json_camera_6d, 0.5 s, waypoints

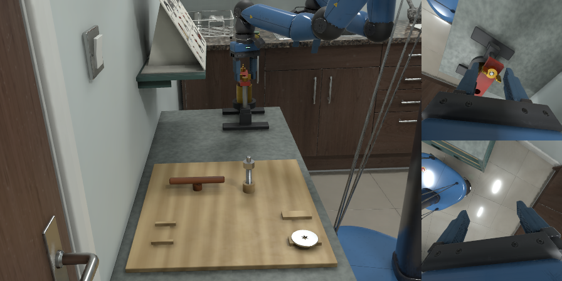R 388 -385 1763, -11 90 42, -58 -41 71, 94. L 122 -228 1523, 3 91 41, -94 17 -29, 50. Base. Camera 1408, -4 -91 -40
{"right": {"position": [0.388, -0.385, 1.763], "rotation": [-0.809, 0.161, -0.565, -0.576, -0.405, 0.710], "gripper": 0.094}, "left": {"position": [0.122, -0.228, 1.523], "rotation": [0.335, 0.372, -0.866, -0.942, 0.166, -0.293], "gripper": 0.050}, "base": [0.000, 0.000, 0.000]}

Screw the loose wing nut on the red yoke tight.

{"right": {"position": [0.388, -0.385, 1.764], "rotation": [-0.809, 0.159, -0.566, -0.576, -0.403, 0.711], "gripper": 0.094}, "left": {"position": [0.122, -0.228, 1.523], "rotation": [0.719, 0.256, -0.646, -0.694, 0.320, -0.645], "gripper": 0.011}, "base": [0.000, 0.000, 0.000]}
